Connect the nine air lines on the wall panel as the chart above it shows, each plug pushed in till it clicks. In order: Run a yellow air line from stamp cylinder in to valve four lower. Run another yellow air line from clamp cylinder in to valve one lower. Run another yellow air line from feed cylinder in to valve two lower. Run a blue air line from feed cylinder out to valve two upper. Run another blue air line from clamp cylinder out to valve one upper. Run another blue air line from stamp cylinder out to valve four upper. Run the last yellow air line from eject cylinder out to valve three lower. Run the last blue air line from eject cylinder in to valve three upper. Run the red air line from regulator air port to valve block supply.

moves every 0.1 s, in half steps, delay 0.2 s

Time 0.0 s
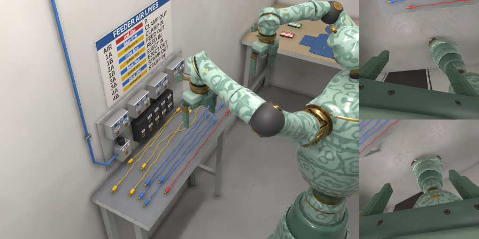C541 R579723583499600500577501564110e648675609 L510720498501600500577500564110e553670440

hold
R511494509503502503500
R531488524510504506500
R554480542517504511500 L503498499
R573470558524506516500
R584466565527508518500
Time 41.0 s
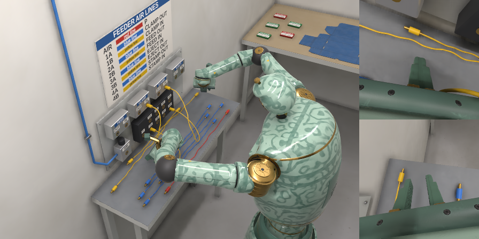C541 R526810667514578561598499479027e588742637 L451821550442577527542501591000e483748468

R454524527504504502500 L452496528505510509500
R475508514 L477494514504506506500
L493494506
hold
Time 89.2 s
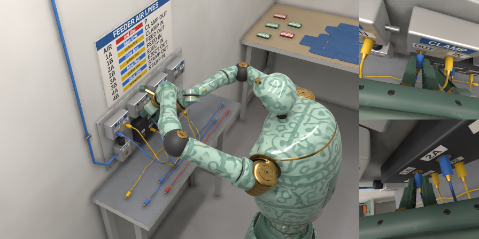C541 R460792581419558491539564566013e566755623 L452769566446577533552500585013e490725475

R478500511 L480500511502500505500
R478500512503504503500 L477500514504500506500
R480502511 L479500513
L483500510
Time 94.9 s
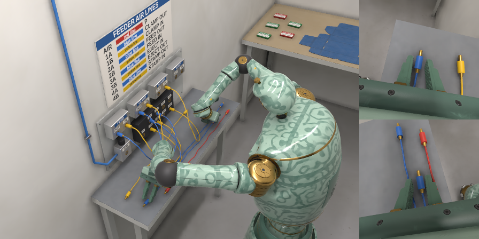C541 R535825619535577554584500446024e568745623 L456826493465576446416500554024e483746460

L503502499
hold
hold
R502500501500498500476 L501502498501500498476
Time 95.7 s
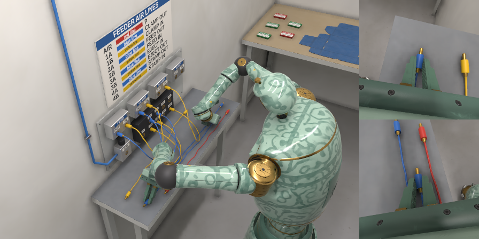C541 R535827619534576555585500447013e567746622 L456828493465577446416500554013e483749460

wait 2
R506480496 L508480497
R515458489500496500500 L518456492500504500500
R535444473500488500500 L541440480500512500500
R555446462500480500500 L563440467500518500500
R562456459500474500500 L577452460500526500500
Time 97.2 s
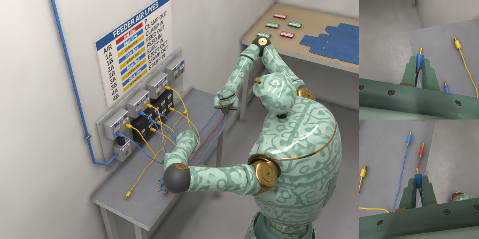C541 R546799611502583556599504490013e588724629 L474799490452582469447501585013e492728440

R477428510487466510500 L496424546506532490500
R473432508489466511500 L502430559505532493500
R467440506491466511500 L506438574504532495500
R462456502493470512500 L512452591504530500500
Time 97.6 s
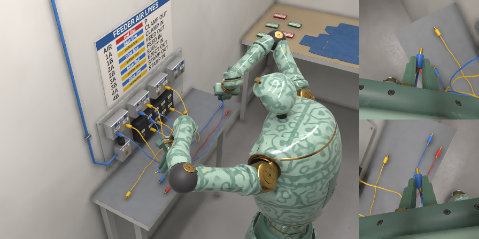C541 R541783613483587546598512515013e604719633 L473783499454588484469501595013e496723436

R460470499495472513500 L517464602503528503500
R460478499497474514500 L519472607501528507500
R460482497498476514500 L521474608501526509500
R463484496499478513500 L523478609503524508500
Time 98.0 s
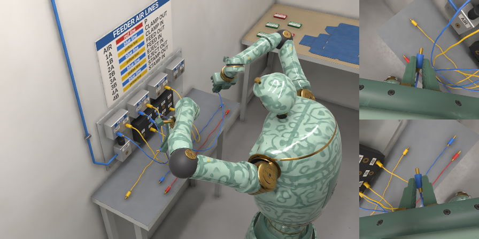C541 R533773613466587535591521536013e611721636 L475772518453588496491499600013e496717447

R461482495499478513500 L520478610503524508500e504494586
R461482495498476514500 L520478610503524508500e507498587
R460484497498476514500 L522478610503524508500
R463482496498476514500 L523478609503524510500
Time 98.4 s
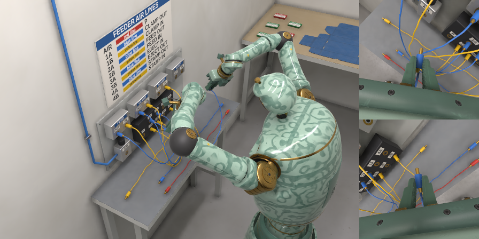C541 R525769612452584527581530551013e612723637 L480767542449586506510499599013e497713466

R462484493497478514500 L521478608503524510500
R458488496498478514500 L520480610503526508500
R454500501498476514500 L515484610503526508500
R445528508498478516500 L503494598503524510500
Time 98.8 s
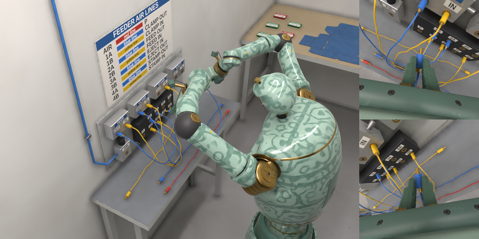C541 R516766611440579516567538563013e611727639 L484763565446582516527499596013e501712485

R435556517498482516500 L491504585504522510500
R433574522498486516500 L479516563505518509500
R436580524497490514500 L474520543504514506500
R446574515498494510500 L473522530503508503500
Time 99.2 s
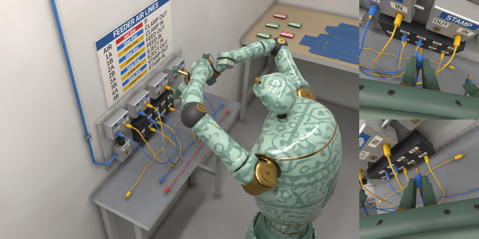C541 R504771613431572505552545572013e608735641 L486761587445579527544500590013e506715499

R455564503500496506500 L472524525503504503500
R463550496 L473522519501502503500
R471536490 L479518515
R485518494 L489510506
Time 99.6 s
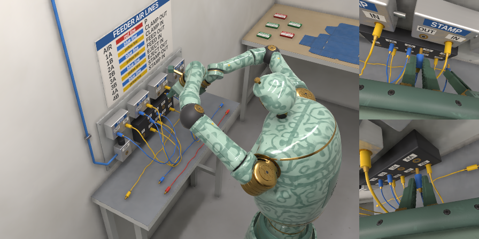C541 R492787617425567500545550574013e601745642 L480766595445577532551500586013e505721504

R497504497
hold
hold
hold
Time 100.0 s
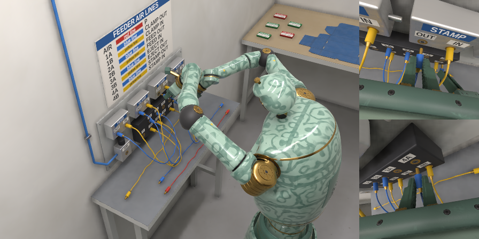C541 R488792616425566500544550574013e596747641 L477769597445577533551500586013e504724506

hold
R492500503 L492498503502502501500
R482502508501502503500 L484500507
R481502510 L484502508
R485500509 L485500509
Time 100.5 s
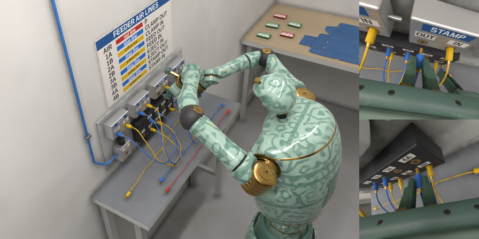C541 R487792616425566500544550574013e596747641 L477769597445576533552500586013e504724506

R488498508 L487498510
R486498507 L488498508501502503500
R489500506 L489500506
R494500504
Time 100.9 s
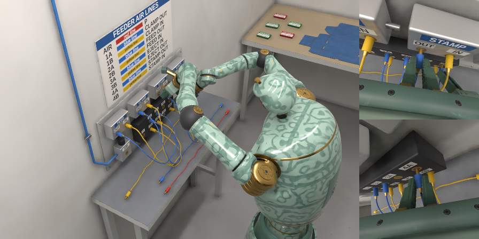C541 R484792618424565501544550574013e593748640 L473769599445577533552500586013e504726507

hold
hold
R491500505501502503500 L491500505
R484502508503502503500 L483500510503500503500
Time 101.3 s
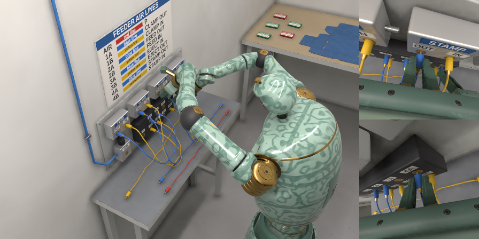C541 R483792618425566501544550574013e593748640 L472769599445576534552500585013e504727508

R478502512503502503500 L478500512
R475502514503502503500 L474500515504500506500
R480502511 L474502515
hold
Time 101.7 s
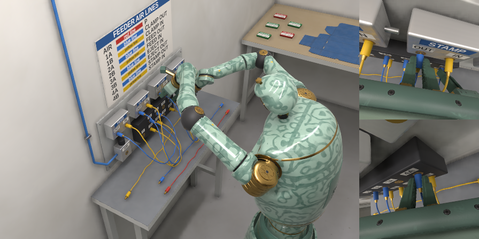C541 R481792619424565502545550574013e591749639 L472769600445576534552500585013e505727509

R482502512500502504500
hold
R483502510 L483500510
R489500506502500501500 L489500506502502501500
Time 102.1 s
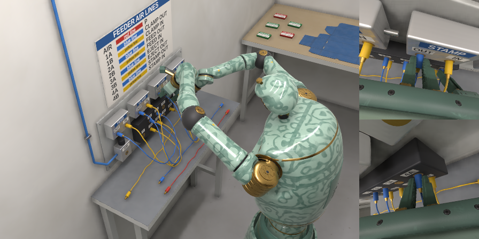C541 R481792619424565502545550574013e591749639 L471769600444576534552500586013e505728509

R497500503498500499511 L497498503501502498511
R497500501498500499500 L497498501
L500500500500500500500
hold
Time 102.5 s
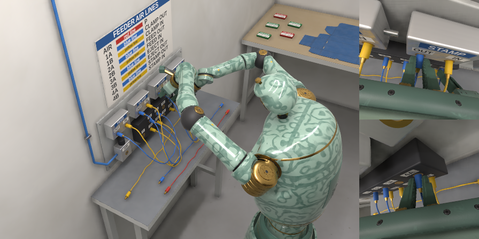C541 R481792619425566501545550574021e591748639 L471769600445576534552500585024e505727509

R506496496 L506494496
R512494496 L520488489
R522488494 L537478474500496500500
R538482485503500499500 L557470456498484495500e506464479
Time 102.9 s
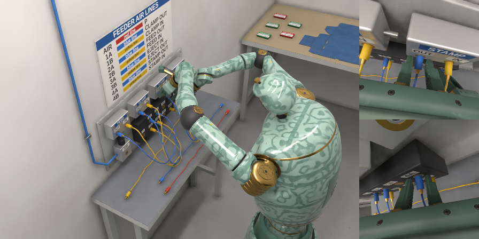C541 R481792619425566501545550574024e591748639 L471769600445576534552500585024e505727509

R552482478504498495500e534474507 L565472440495472491500
R559486472506498492500 L549482423495464491500
R563486467506498490500 L526496409495462491500
R565490464508500486500 L499516398497464492500
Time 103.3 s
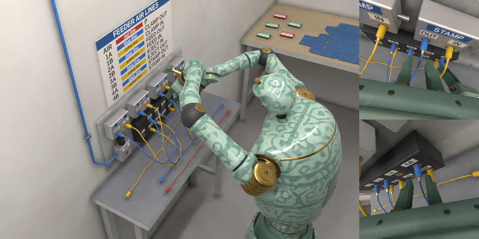C541 R488789617426567502545548575024e597745641 L481764592444578527543499590024e506720504

R565494468511500485496 L477526393498466495500
R563502474513500484500 L467530391499468497500
R560508481516500481494 L467530391499468497500e468504431
R552518493518502482500 L466530389499468497500
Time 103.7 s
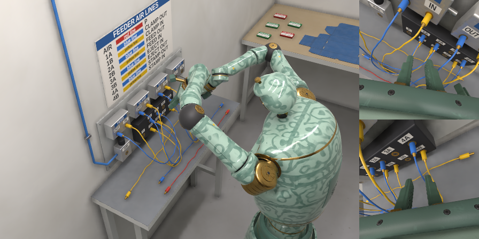C541 R502787610432573506549540578020e603740641 L482766572442581511518499598024e503714493

R542524502518504482495 L466530389499466497500
R536526506518504482500 L467530391499466497500
R535528510520504482492 L469530392499468497500
R534538512519504484500 L469530392499468497500
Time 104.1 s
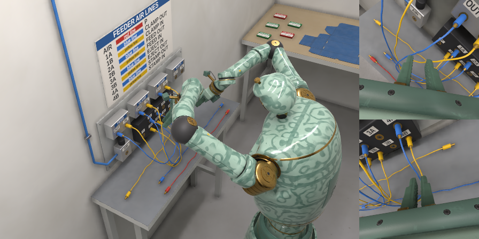C541 R513791608441579516554523581008e604735640 L474772549442582498495499600024e497715478

R533546509518504488500 L469532392498468499500
R533554505515506491500 L470536395496466498500
R532560502512506496500 L473542398498464499500
R525566502508506501500 L480552407497462501500
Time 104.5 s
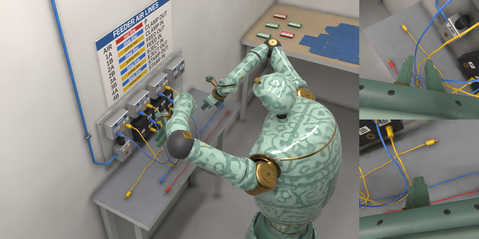C541 R520799610451582529558506581000e600734639 L467779526445582485473499596024e494717463

R514566503505506504500 L488562419495460502500
R491556516503504503500 L494568435495462502500
R467542528503504503500 L499572445496462505500e480542501
R450522533e476514495 L502574449496462505500e479546504
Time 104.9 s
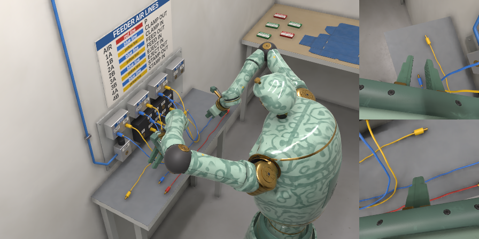C541 R525813611453580537561500579000e596739639 L463790506451582470447500585024e492722453

R443508535e479506494 L502574449494462504500e480544507
R439500538502496501500e481504492 L500572452494462504500e482546508
R439502538501492503500 L492570462496464505500
R439500538501490503500 L461556490497470503500
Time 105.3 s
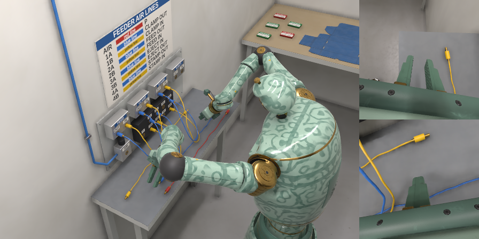C541 R515819618452579539563500578000e591743638 L463806494459579454426501567024e488731453

R440500536501488503500 L429536521497478501500
R443500535500486504500 L411518543499488502500
R450500532500488504500 L412506552502494501500
R465498522501492503500 L430500545502498501500
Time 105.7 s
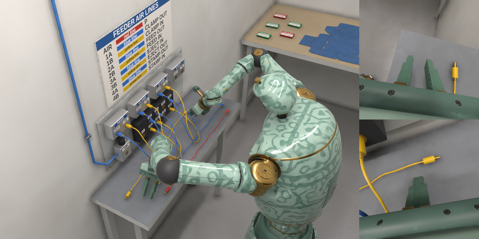C541 R502819626449578536557500582000e587745637 L454818492470577444412501548024e484740460

R477498514501494503500 L450498532
R489498506 L473498517
L491496507
hold
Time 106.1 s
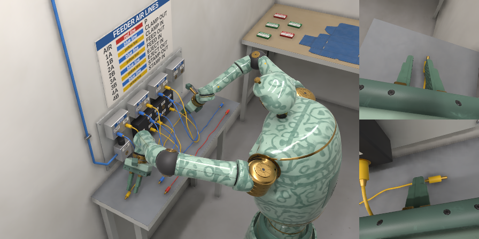C541 R493820631445577533552500586000e585748636 L439819500472577442411501545024e484745473

R501498498
hold
hold
L494514504500496500500
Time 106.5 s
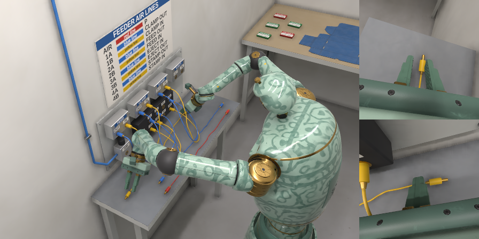C541 R493820631445577533551500586000e585748636 L438819501471577443411500546024e484746474

L488528508500492500500
L488534508
L491530507500496500500
L495526502
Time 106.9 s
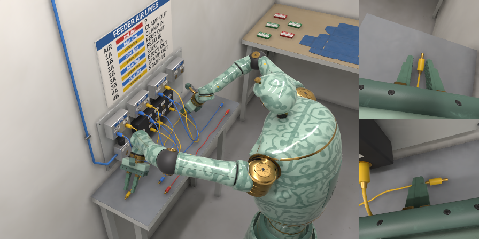C541 R493820631445577533551500586000e585748636 L437822502473577442410500543024e484749476

L500520500
L501510498
hold
L500500500
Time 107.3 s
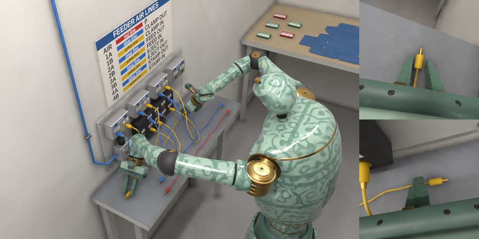C541 R493820631445577533551500586000e585748636 L435828503474577442409500541024e484754479

L500500500500500500476
hold
hold
hold
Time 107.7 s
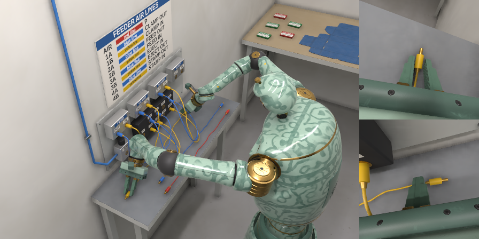C541 R493820631445577533551500586000e585748636 L435828503474577442409500541013e484754479

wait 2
R492510503
R484520507
R482526508
R484524507
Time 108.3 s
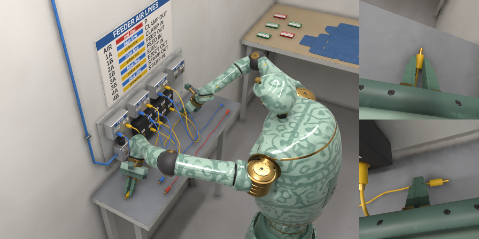C541 R492821632445577533551500586000e585748636 L435828503473577442409500541013e484754479

R490520504
R497516501
R508510497500506500500
R519502490500512500500
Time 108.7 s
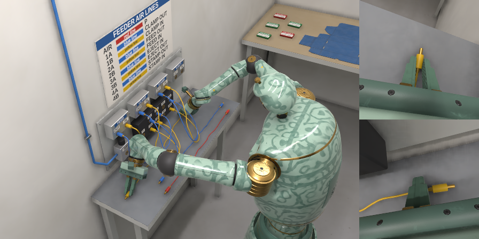C541 R489826633445577533551500586000e581752635 L435828503474577442409500541013e484754479

R528498484500516500500
R534498479502518501500
R531498482502518501500
R528498485500516500500
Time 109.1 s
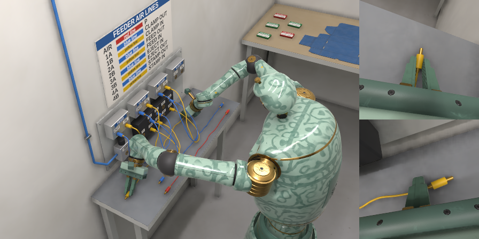C541 R493827631448577538559501581000e581752634 L435828503474577442409500541013e484754479

R520490489501512498500
R512480492501508498500
R503470497
R500468500
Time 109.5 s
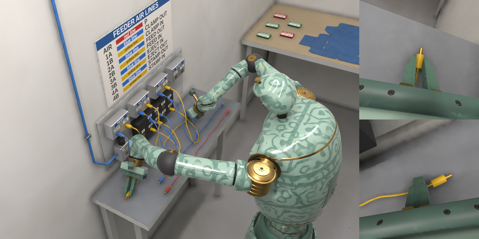C541 R498826628452576543567500574000e581750634 L435828503474577442409500541013e484754479

R500478500
hold
hold
hold
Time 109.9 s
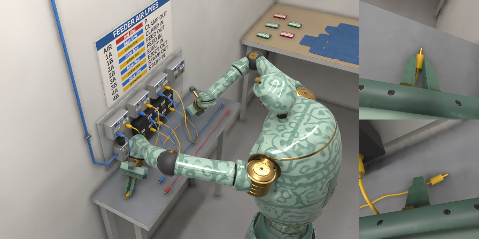C541 R498821628453576544568500574000e582747634 L435828503474577442409500541013e484754479

R503498503499510502510
R505496504499518502508
R507496505499526502500
R508496507498534504505
R510496508498538504500
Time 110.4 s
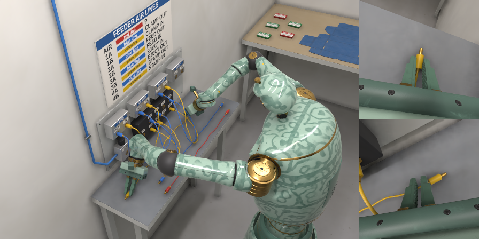C541 R499820628455576546572501569006e581747633 L435828503474577442409500541013e484754479

R510494508500538504505
R510494508500538504500
R510494506498538504504
R510494506499538502500
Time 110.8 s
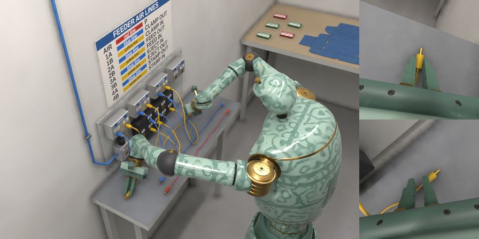C541 R500820630466576556588504548015e576746630 L435828503474577442409500541013e484754479

R510494506499538502504
R511496505498538504500
R511496505500538504504
R510494506500538504500
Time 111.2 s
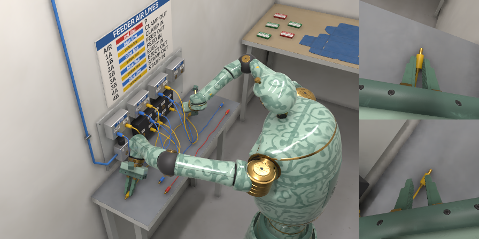C541 R503819632482576563598506521023e571746626 L435828503474577442409500541013e484754479

R508494506500536504500
R509496504498530504500
R506496500499520502500
R504496502500510500500
